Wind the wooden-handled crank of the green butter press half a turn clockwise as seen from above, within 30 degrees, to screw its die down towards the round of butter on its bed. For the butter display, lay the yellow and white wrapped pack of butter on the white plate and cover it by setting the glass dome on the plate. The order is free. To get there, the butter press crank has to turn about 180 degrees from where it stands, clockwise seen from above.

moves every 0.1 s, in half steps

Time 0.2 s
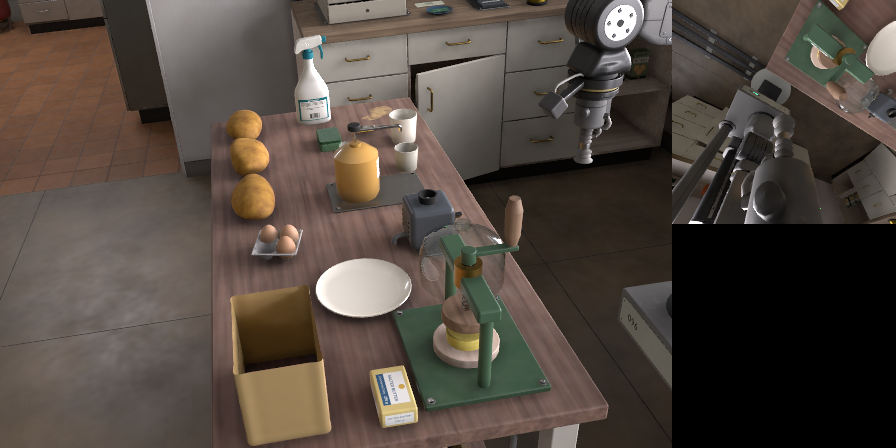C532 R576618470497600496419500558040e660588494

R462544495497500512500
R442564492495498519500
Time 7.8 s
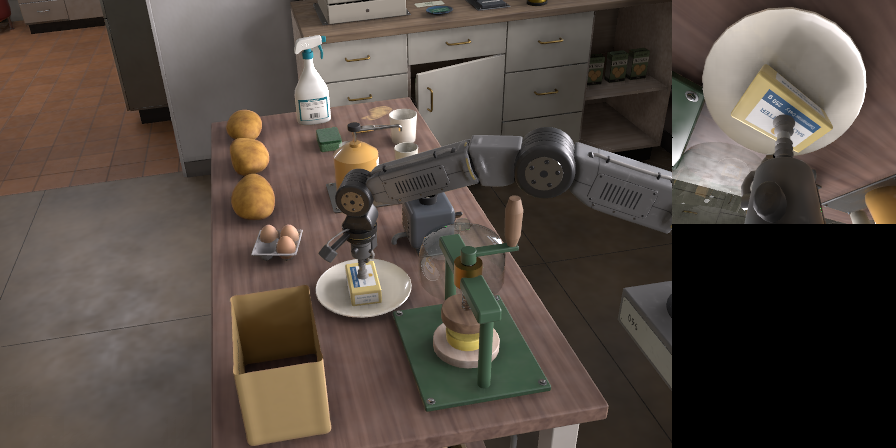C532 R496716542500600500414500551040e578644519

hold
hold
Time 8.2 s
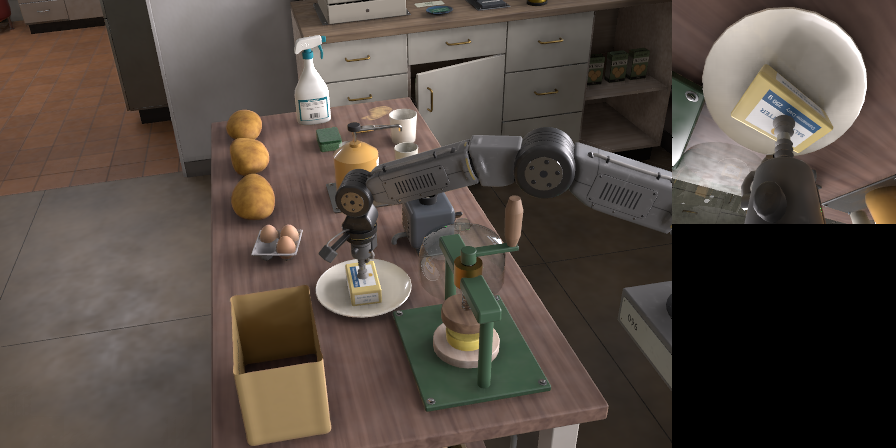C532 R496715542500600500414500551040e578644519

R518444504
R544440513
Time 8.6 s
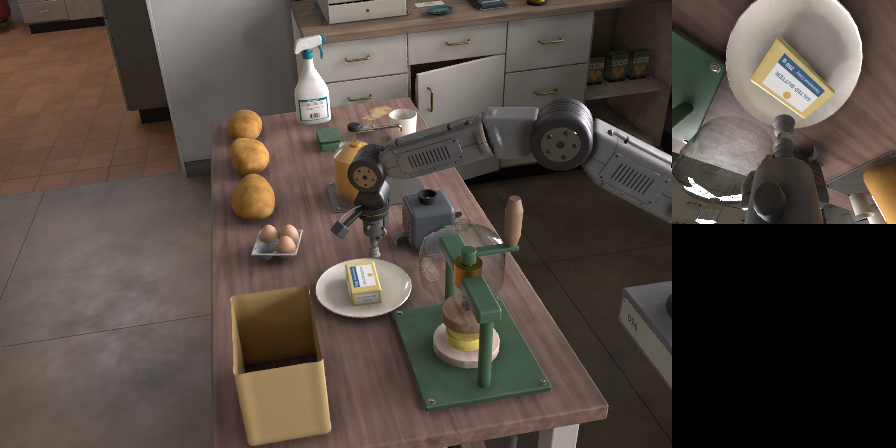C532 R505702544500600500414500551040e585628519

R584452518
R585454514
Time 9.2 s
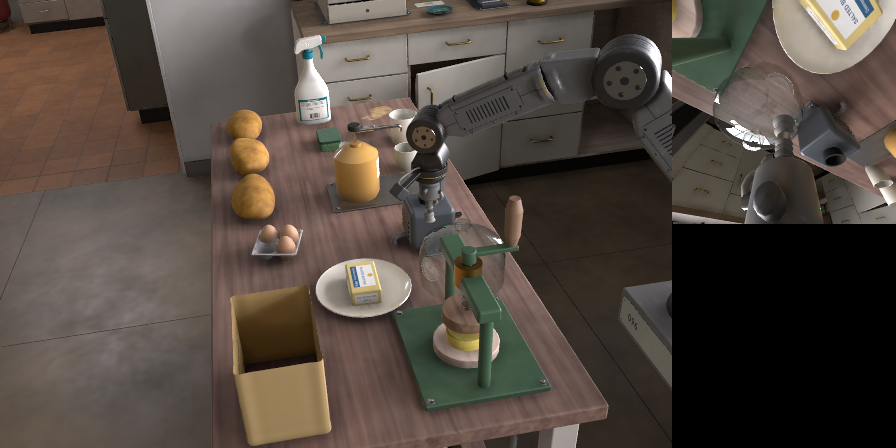C532 R534687549500600500414500550040e608604518

R579466506
R563484503
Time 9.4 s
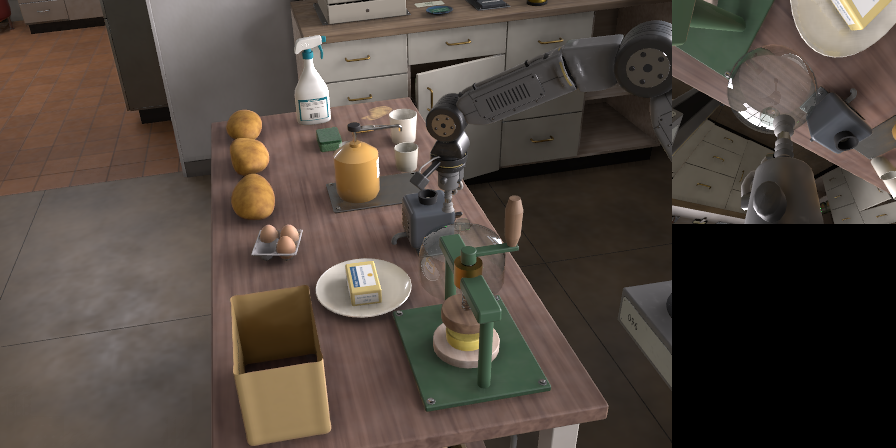C532 R543683549500600500414500550040e616599515

R541500502500500500500
R516506500
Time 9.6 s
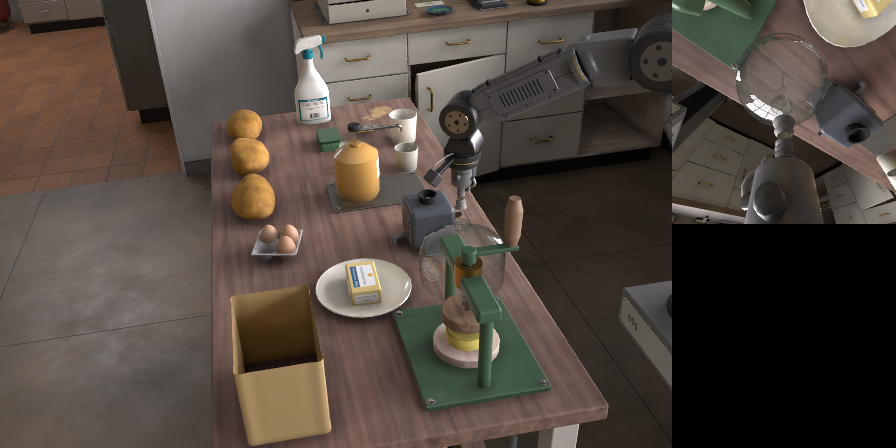C532 R548683550500600500413500550040e619597514

R502506500
hold
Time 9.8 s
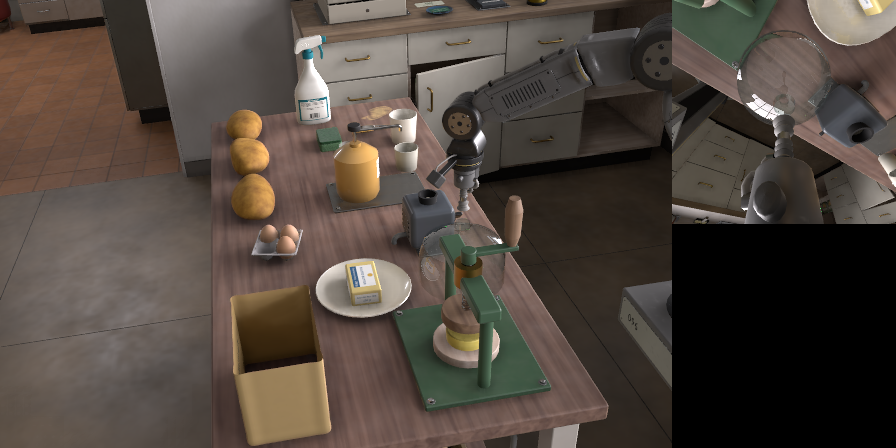C532 R548683549500600500413500550040e619597514

hold
R500500500
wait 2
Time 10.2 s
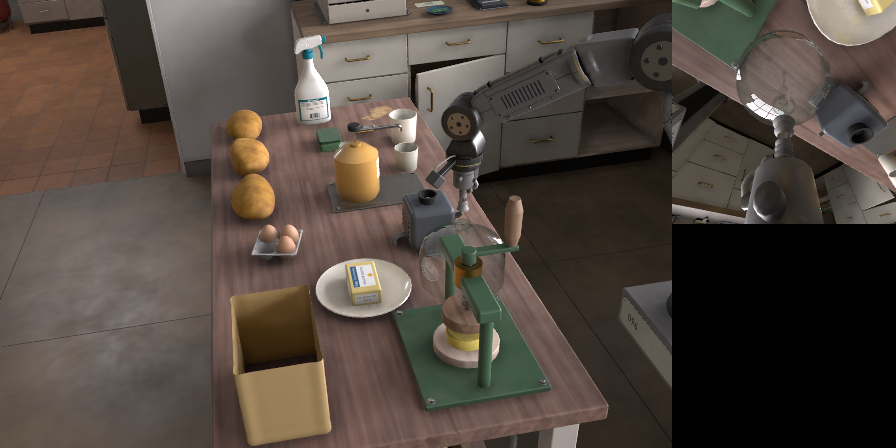C532 R548683550500600500413500550040e619597514

R500516500
R502530500500500500460
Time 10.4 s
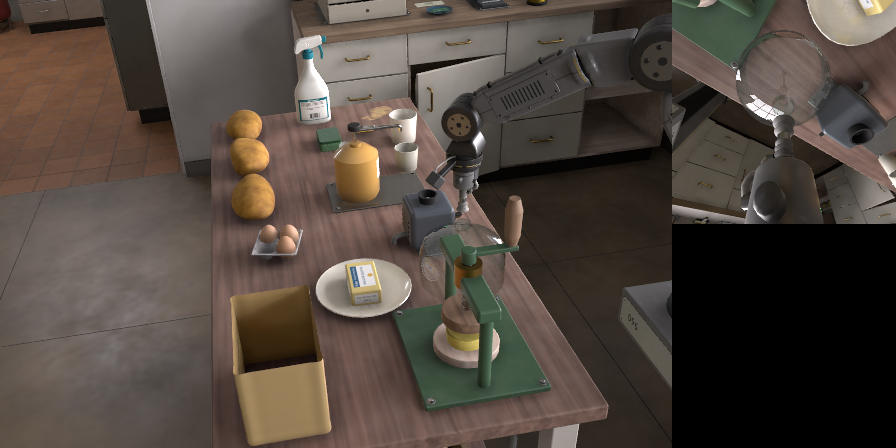C532 R548685550500600500414500550040e618597514

R500532500
R500526500
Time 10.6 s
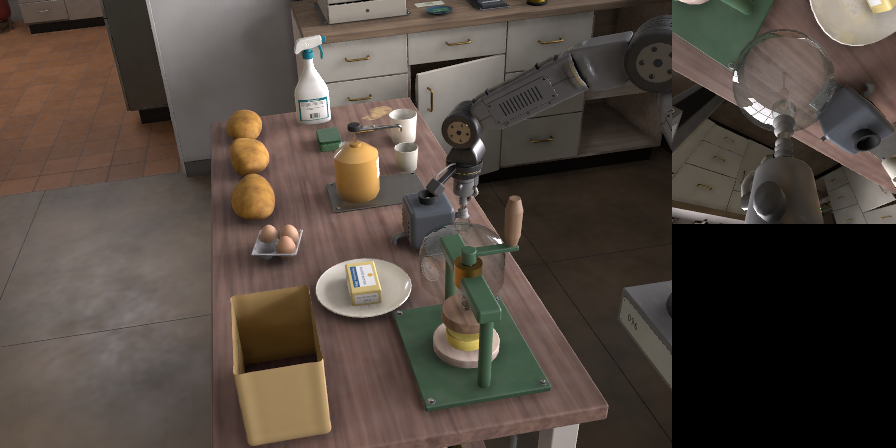C532 R548688550500600500413500550040e617598515

R500520500
R500516500
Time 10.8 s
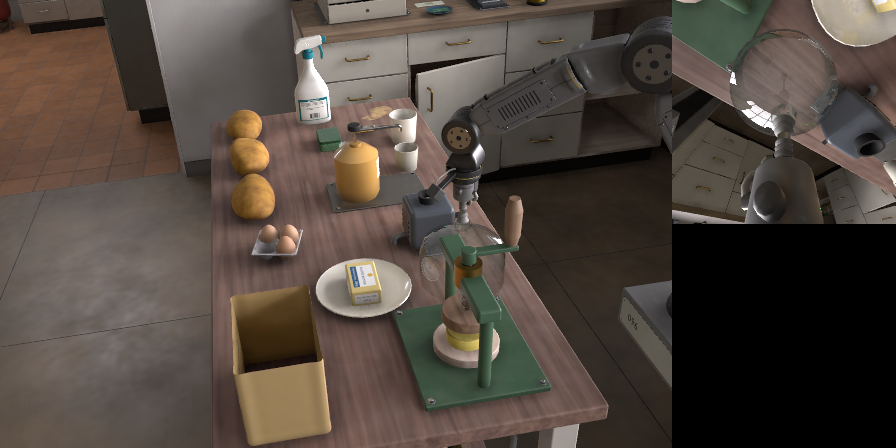C532 R548691550500600500413500550000e616599516

R500510500
R500508500
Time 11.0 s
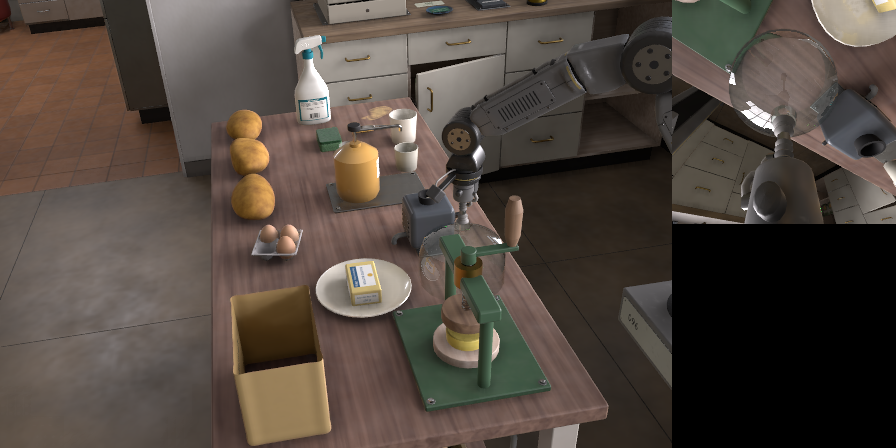C532 R548691550500600500413500550000e616599516

R500500500
R500492500
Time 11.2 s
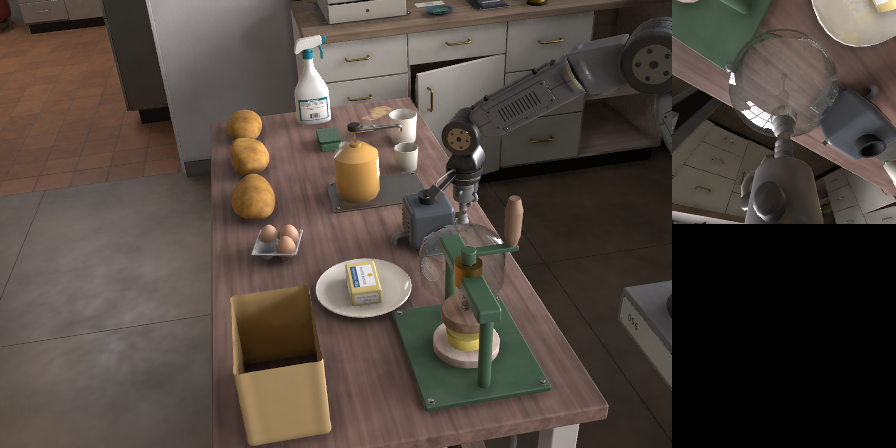C532 R548691550500600500413500550000e616599516

R500474500
R500458500
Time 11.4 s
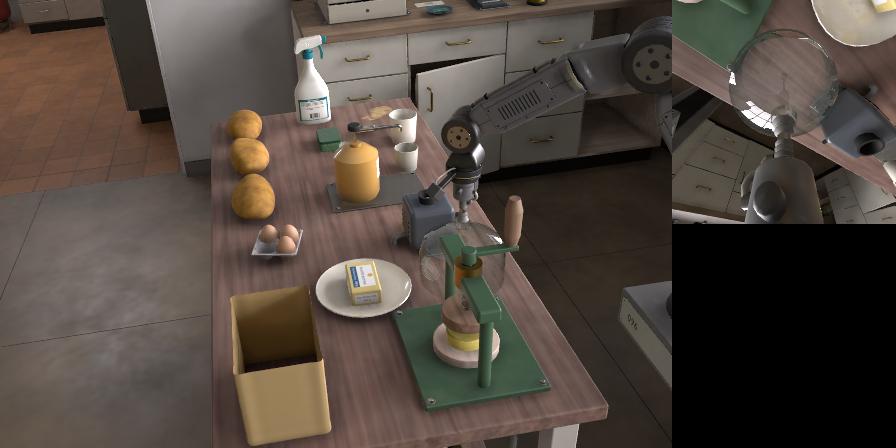C532 R548689550500600500413500550000e617598515

R500454500
R500460500
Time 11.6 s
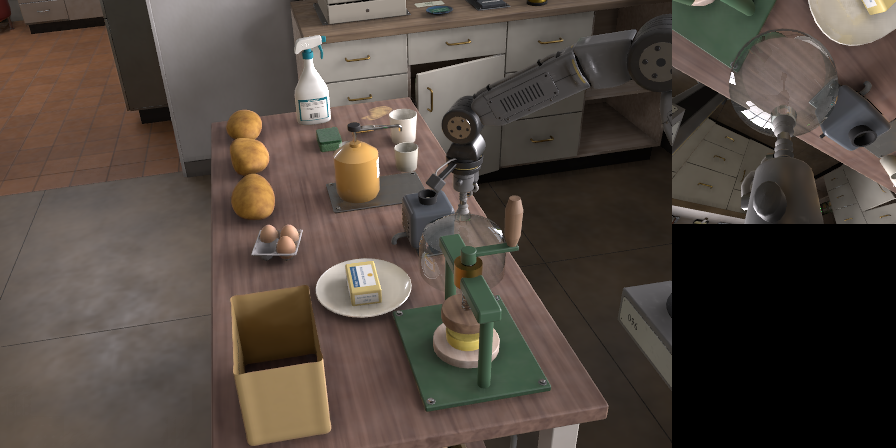C532 R548684550500600500413500550000e619597514

R500476500
hold
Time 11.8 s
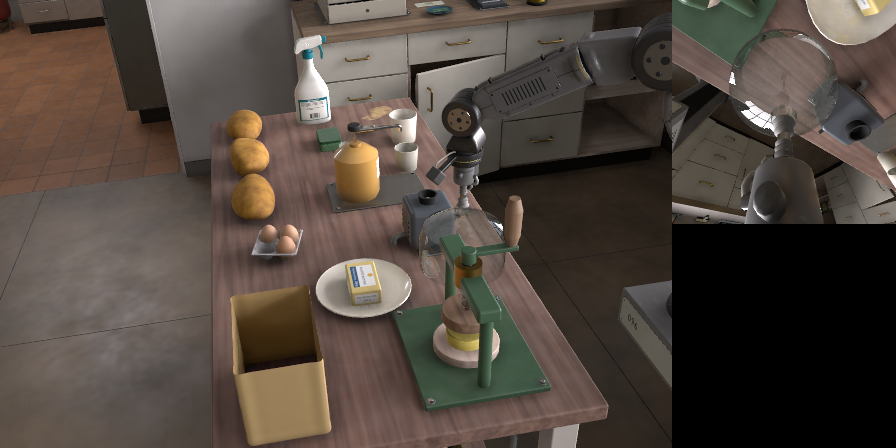C532 R548681550500600500414500550000e620596513

hold
R469482499
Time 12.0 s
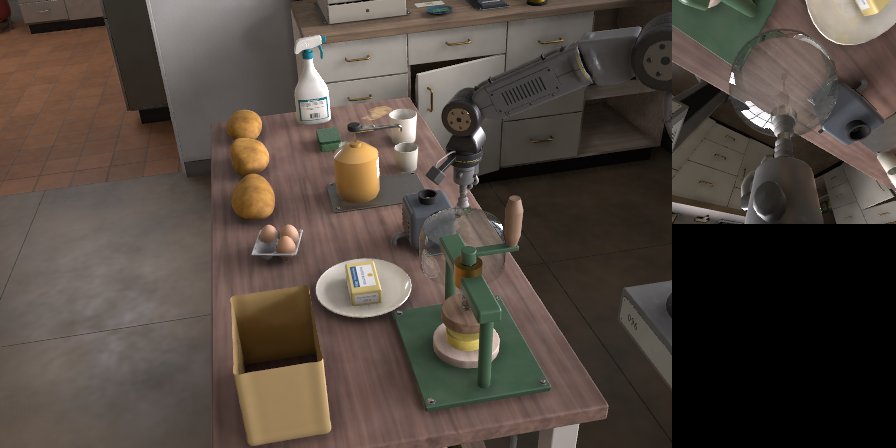C532 R548681550500600500414500550000e620596514

R438468500e467522517
R414470498
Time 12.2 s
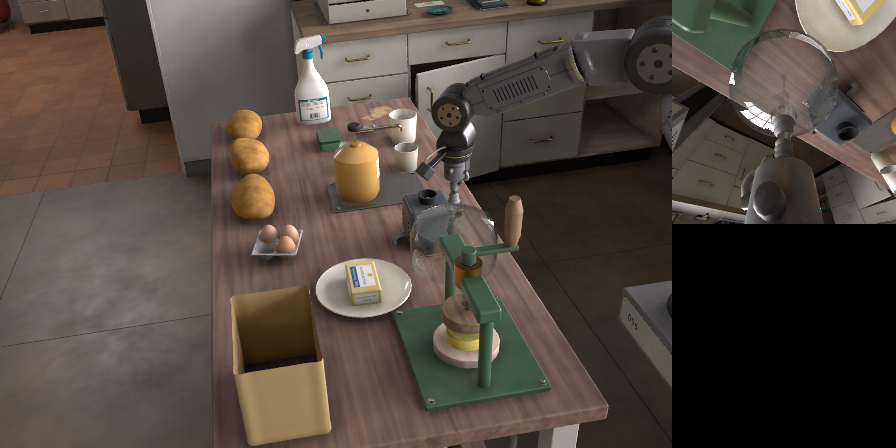C532 R541678549500600500413500550000e616599515

R404478496
R398484488
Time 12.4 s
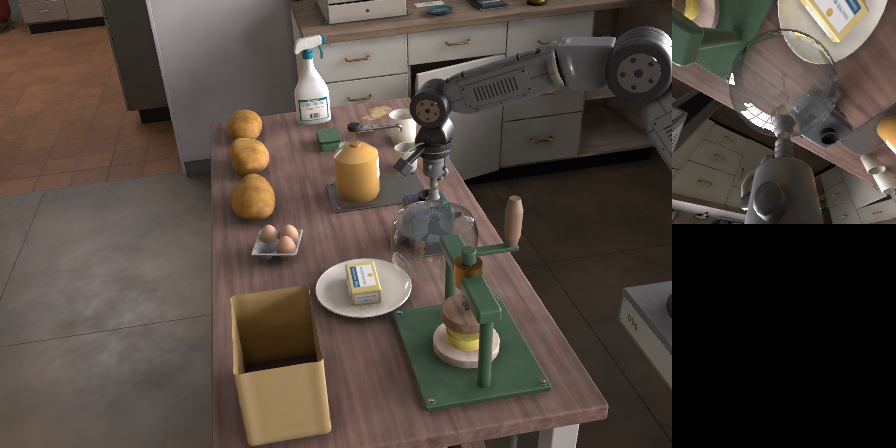C532 R531675549500600500414500550000e609604517

R399488484
R403490483500498500500
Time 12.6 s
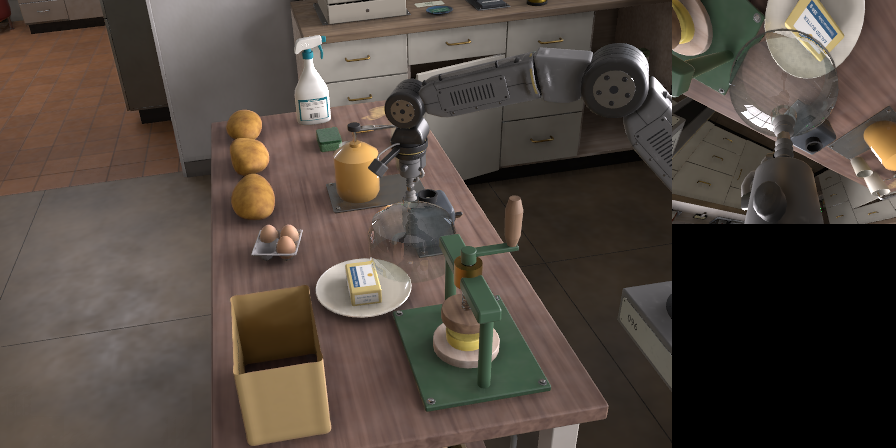C532 R520674548501600500413501550000e600610518

R408492482
R418496482
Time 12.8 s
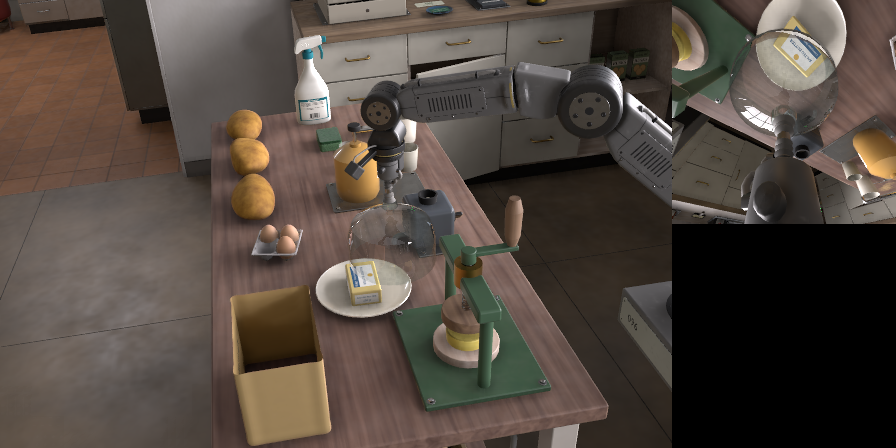C532 R509674546501600500413501549000e592620519

R430498483
R448506485
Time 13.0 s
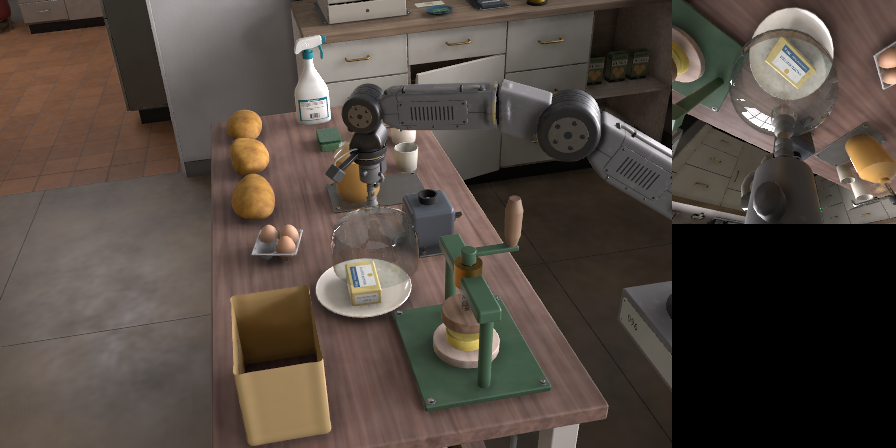C532 R501674544501600500413501550000e584630518

R464514489
R482508496
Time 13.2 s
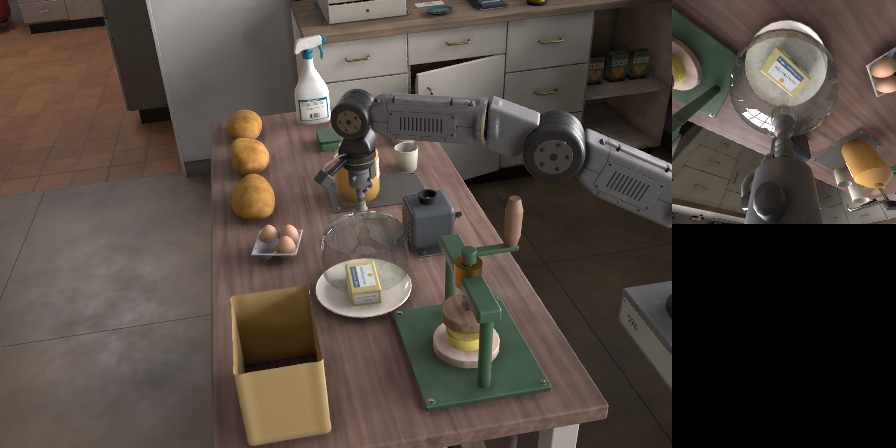C532 R497676542501600500413501549000e580638518

hold
R500496500
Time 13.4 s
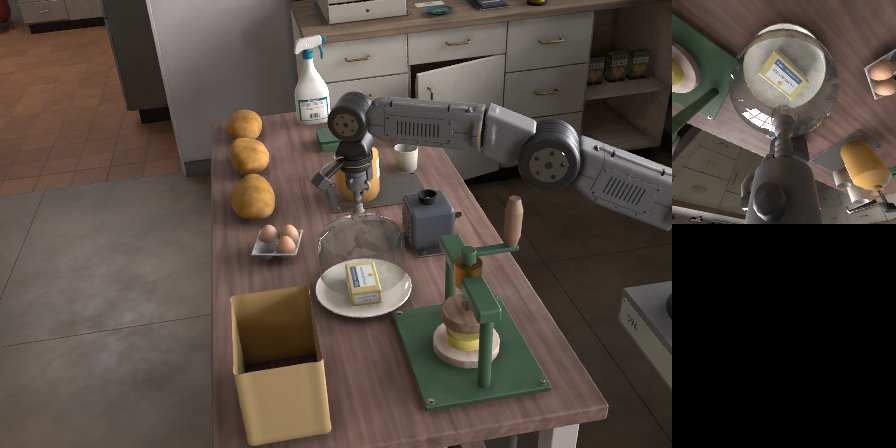C532 R496676542501600500413501549000e579640518

hold
hold
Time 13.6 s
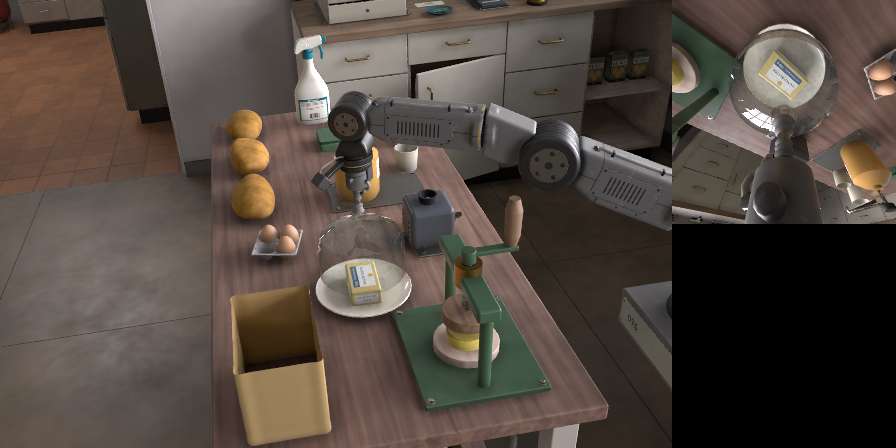C532 R496676542501600500413501550000e579640518

R500518500
R500538500
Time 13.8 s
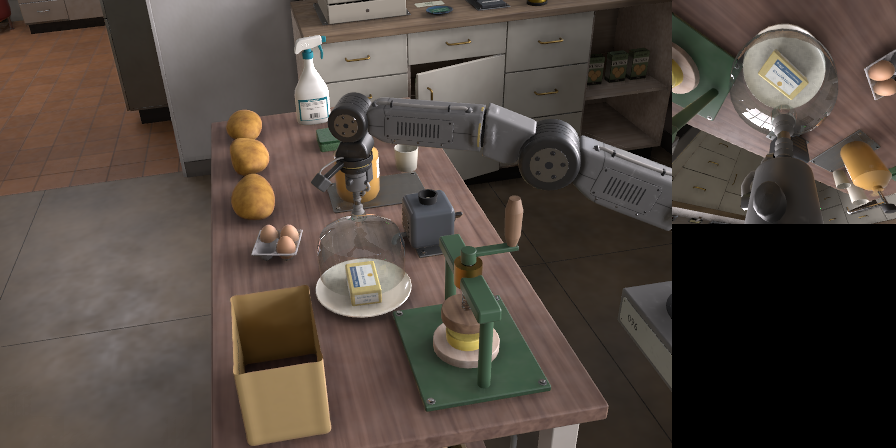C532 R496678542500600500413500549000e579639518

R500538500
R502530500
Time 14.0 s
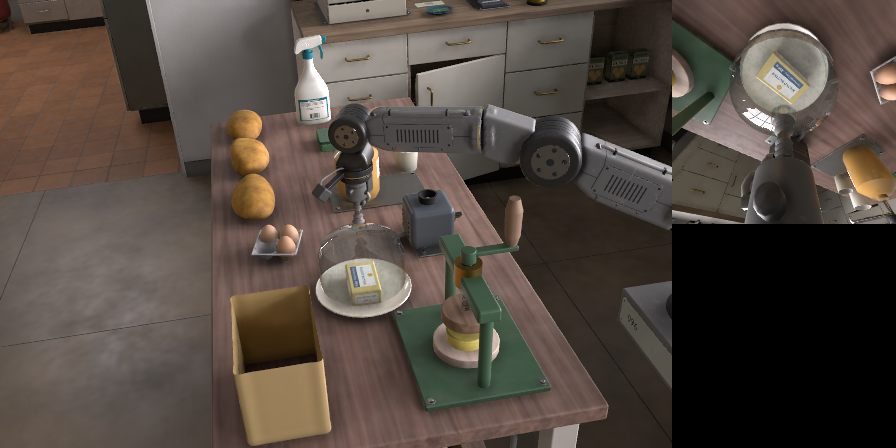C532 R496683542501600500413501549000e580638518

R502522500
R500516500
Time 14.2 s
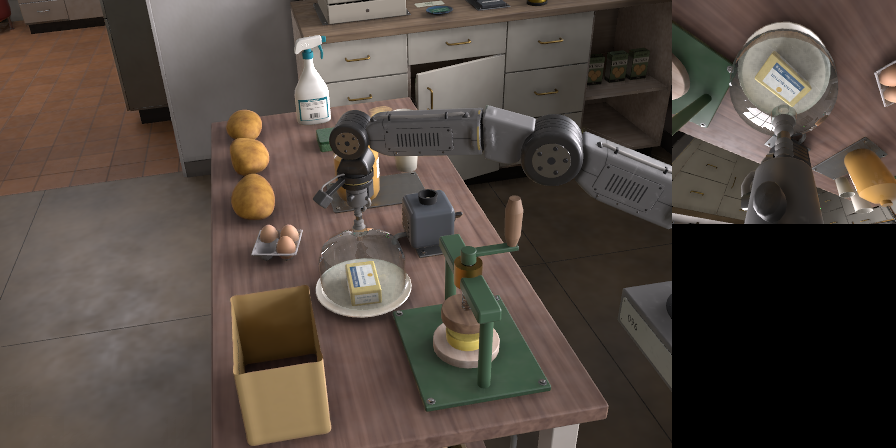C532 R496686542501600500413501549000e580638518

R500510500
R500506500
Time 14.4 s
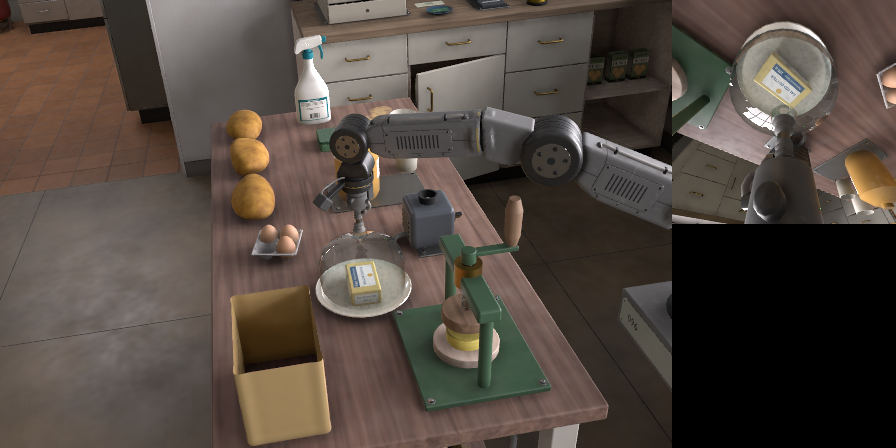C532 R496687542500600500413500550000e580638518

hold
hold
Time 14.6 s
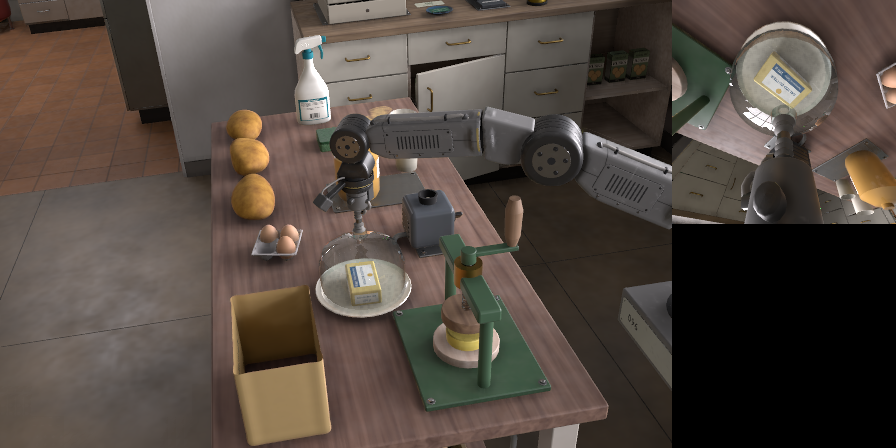C532 R496687542500600500413500550000e580638518

R500506500500500500530
hold
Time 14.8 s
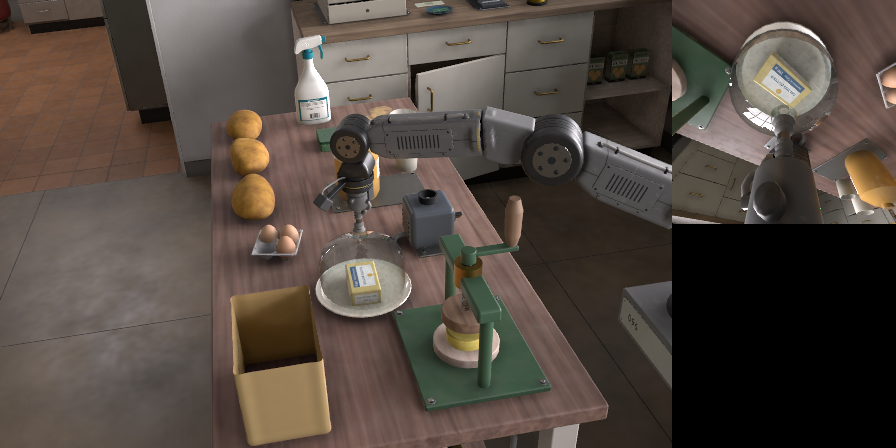C532 R496687542500600500413500550000e580638518

hold
hold
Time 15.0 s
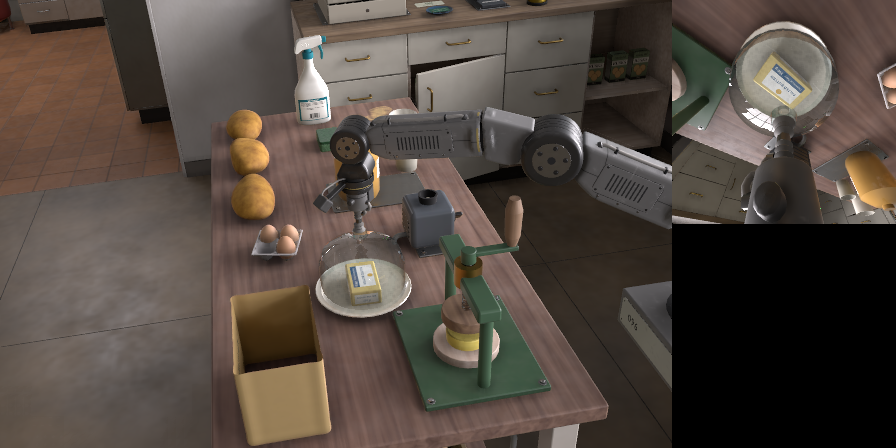C532 R496688542500600500413500550040e580638518

hold
hold
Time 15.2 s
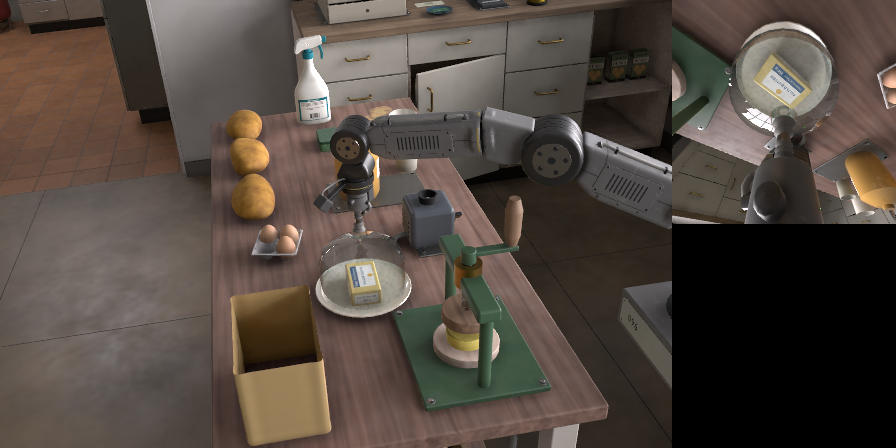C532 R496688542500600500413500550040e580638518

R500488500500500502500
R500462500497500503500
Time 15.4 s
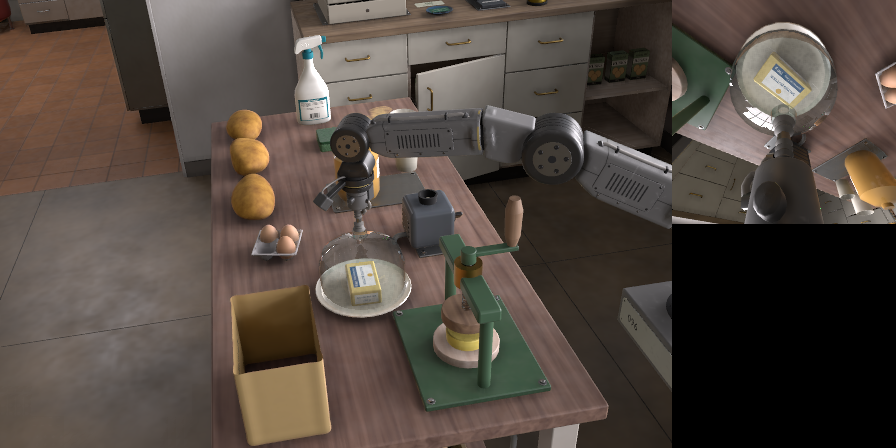C532 R496686542499600500413500550040e580637518

R508442494492500508500
R520436486486500515500
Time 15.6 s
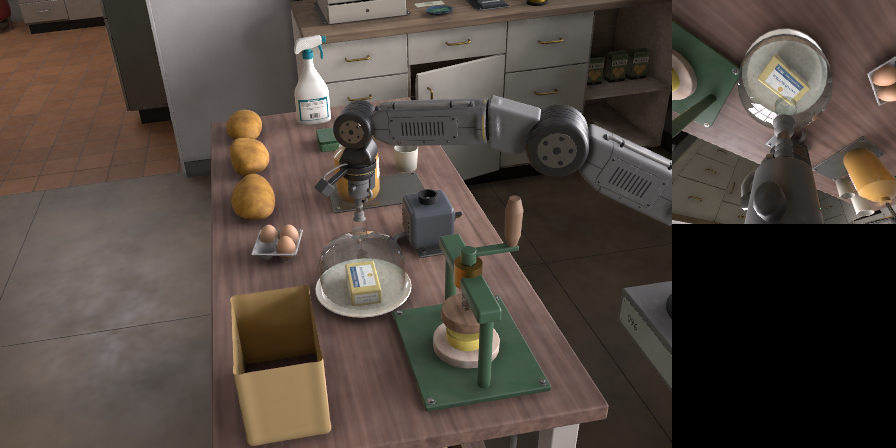C532 R497679541495600496413498550040e582634518

R532436477483500521500
R542444469481500520500
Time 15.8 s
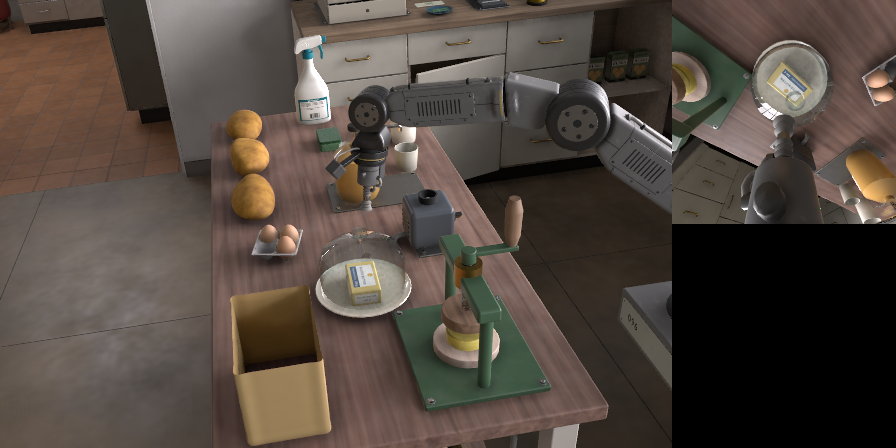C532 R501672538487599489414494550040e589623519

R554452464479500520500e587408506
R563456462478500522500
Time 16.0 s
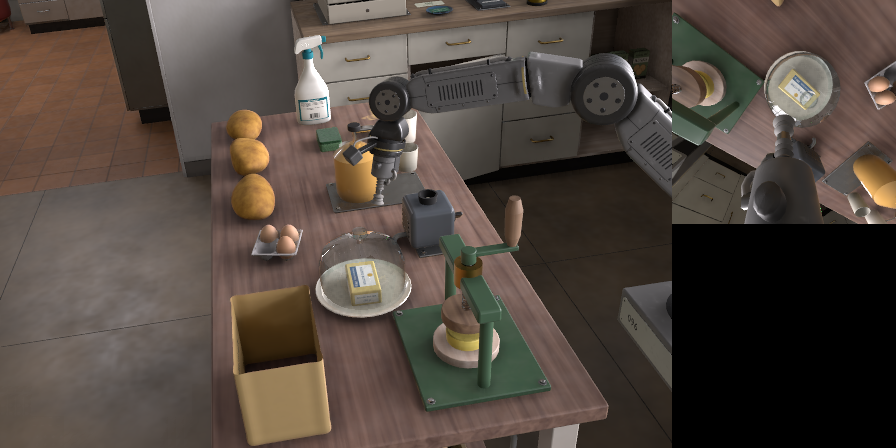C532 R507667534479596481414491551040e599612519

R573460460478500522500
R581464456478500522500
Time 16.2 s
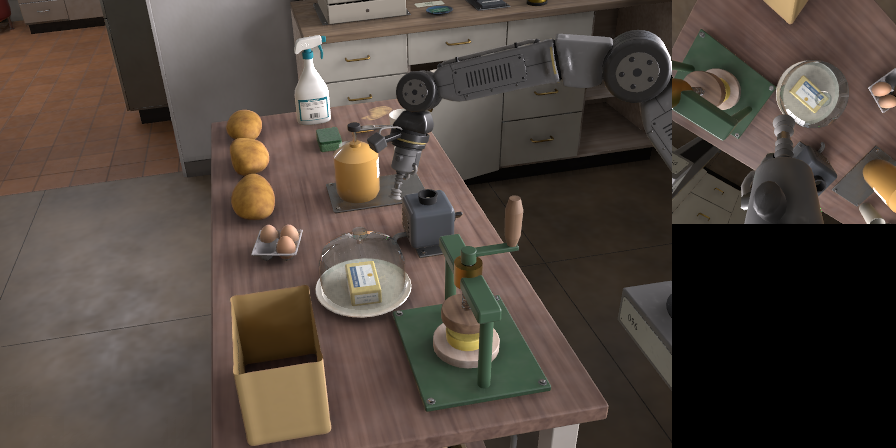C532 R516663529471592474415488551040e610603518

R586470457478498522500
R590474458481498520500
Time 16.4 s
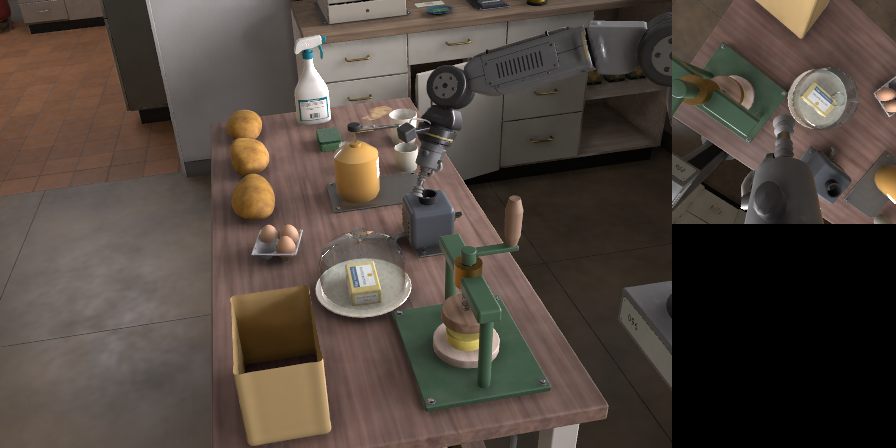C532 R526659525463587467416484552040e621596515

R592480460481500518500
R594486461482500516500
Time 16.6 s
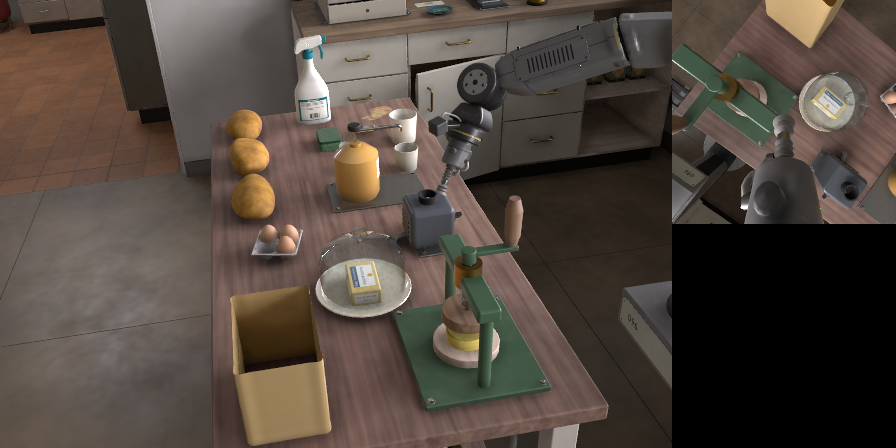C532 R536657520457581461418481554040e632591510

R594492461484498515500
R594496461487498511500
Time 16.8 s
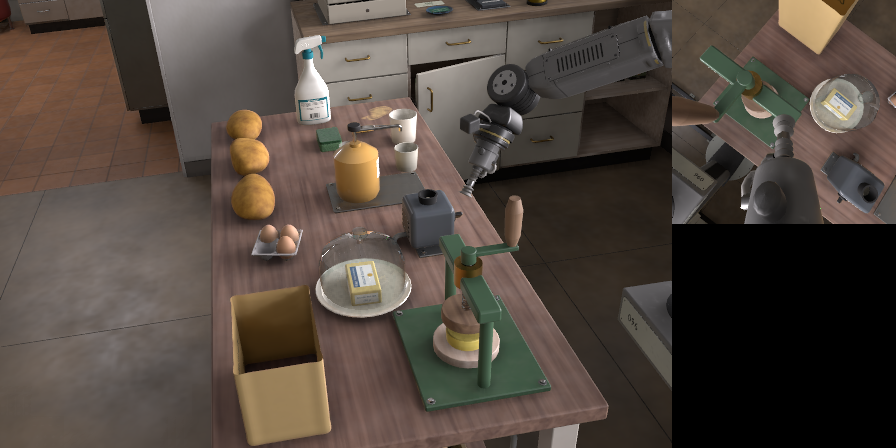C532 R546656516452577457419480554040e641588502

R582502460490500508500
R562508457492500506500
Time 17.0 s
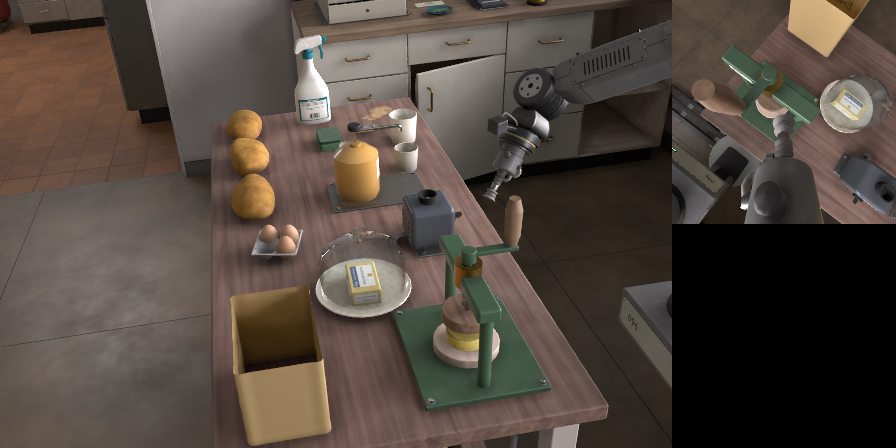C532 R555657511449574455420478555040e649587495

R537510468495498505500
R514506485
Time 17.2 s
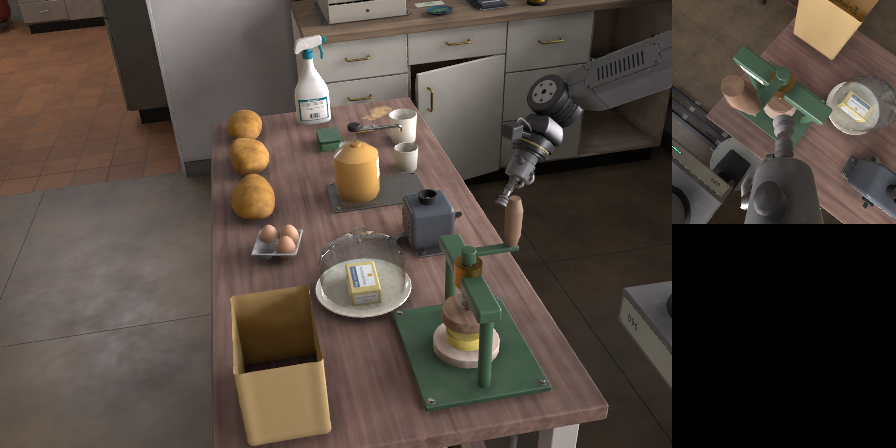C532 R558658508448572454420478555040e652587491

hold
hold
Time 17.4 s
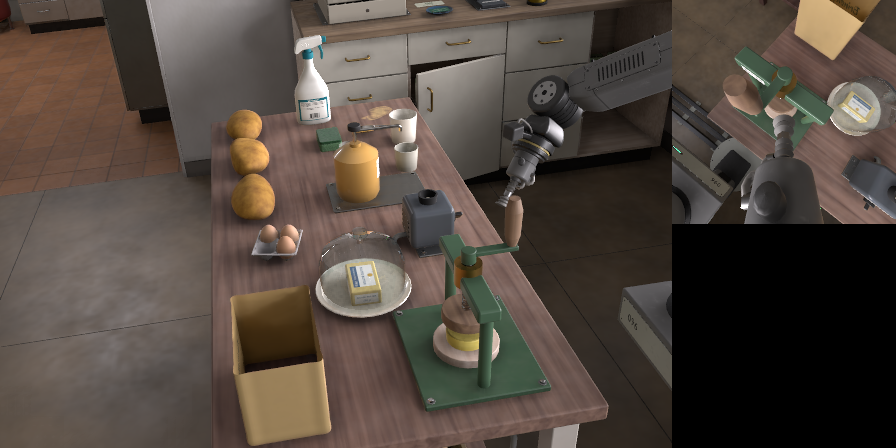C532 R558658508448572454420478555040e653587491

hold
R505504479502502500500
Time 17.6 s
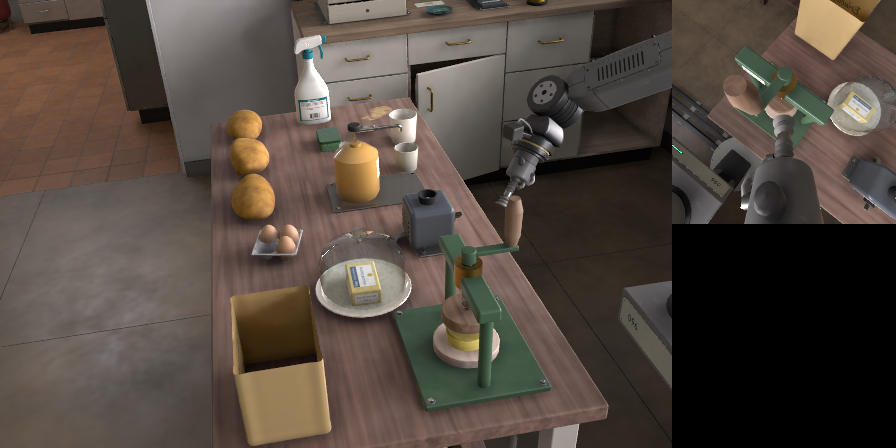C532 R558658508448572454420478555040e652587491

R510508457505504503500
R514506444510506509500
